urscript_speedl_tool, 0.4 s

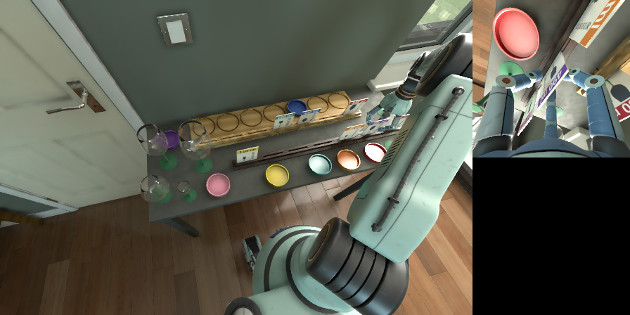R 586 632 490, 1 100 -7, -24 7 97, 33, tips 0 -25 147, 21 12 146, -21 12 147. Base. Head -14 62. Camera 717, 0 88 47, 100 0 0

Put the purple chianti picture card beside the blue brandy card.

speedl(in_tool([0.000, 0.003, 0.033, 0.00, 0.00, 0.00]), a=5)
rq_move(196)
set_thumb([0.000, 0.000, 0.000])
set_index([0.000, 0.000, 0.000])
set_middle([0.000, 0.000, 0.000])
set_base([0.000, 0.000, 0.000])
set_head([0.00, 0.00])
